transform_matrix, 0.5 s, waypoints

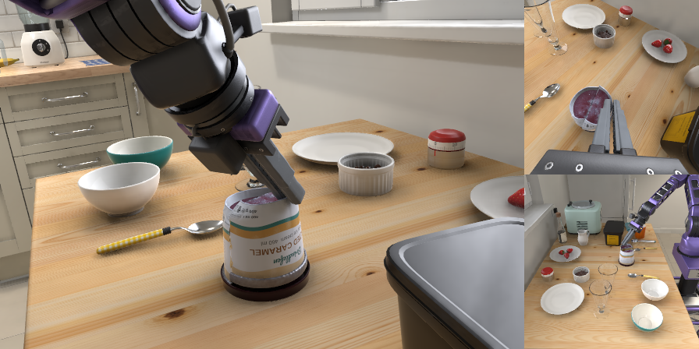R 414 -35 114, 56 31 -77, 52 -85 3, 4. Camera 224 -433 293, 36 87 -34, 91 -40 -7
matrix: 0.648 0.519 0.557 0.414 0.418 -0.854 0.310 -0.035 0.636 0.032 -0.771 0.114; gripper: 0.004

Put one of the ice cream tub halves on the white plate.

matrix: 0.648 0.519 0.558 0.416 0.416 -0.854 0.312 -0.042 0.638 0.030 -0.769 0.139
